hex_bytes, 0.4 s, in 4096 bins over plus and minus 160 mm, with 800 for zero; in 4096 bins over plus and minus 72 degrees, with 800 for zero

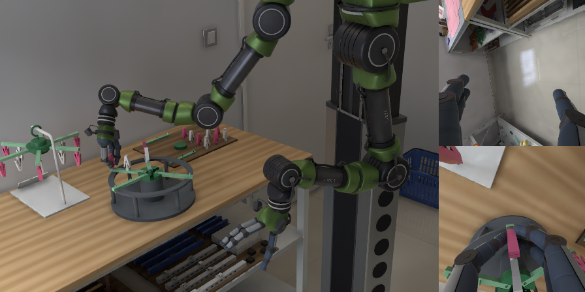R -422 820 1727, 1 99 11, 27 -10 96, 6, tips 0 -12 145, 12 11 146, -12 11 146. L 28 831 1161, -63 71 -32, 64 71 31, 126, tips 0 75 145, 12 -74 147, -12 -74 147. Base. Camera 955, -2 41 91, 100 5 0

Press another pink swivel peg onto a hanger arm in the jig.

80380E734800800800E4580077282880088C825800897827800800800800800800000800800800800800800800800800800800800
